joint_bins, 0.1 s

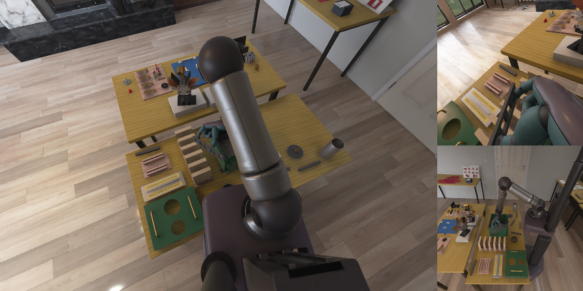R joints -18 58 -26 110 -92 -73 86, 404 154 255, -57 48 -67, 74 65 -16, 42, tips 16 8 124, 16 84 125, 7 45 62, -10 43 56, -22 42 51. Torso joints 835. Base. Camera 7 145 981, 46 -7 -88, -14 -99 0

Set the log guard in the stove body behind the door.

133 133 126 114 109 114 119 71 128 128 128 128 128 128 128 128 128 128 128 128 128 128 128 128 128 128 128
